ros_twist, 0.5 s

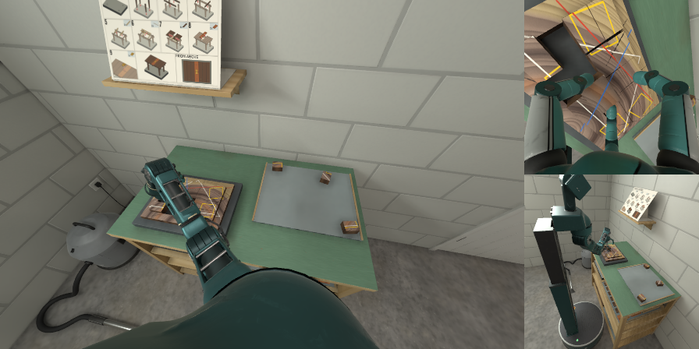R 463 449 124, 46 1 -89, 46 -86 23, 66, tips 0 -39 152, 39 22 153, -34 20 152. Base. Camera 106 16 733, 64 13 -76, 20 -98 0

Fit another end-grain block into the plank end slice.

twist: {linear: {x: 0.001, y: -0.001, z: -0.009}, angular: {x: 0.00, y: 0.00, z: 0.00}}
gripper: {position: 0.051}
thumb: {thumb_x: 0.000, thumb_y: 0.000, thumb_z: 0.000}
index: {index_x: 0.000, index_y: 0.000, index_z: 0.000}
middle: {middle_x: 0.000, middle_y: 0.000, middle_z: 0.000}
cmd_vel: {linear: {x: 0.000, y: 0.000}, angular: {z: 0.000}}
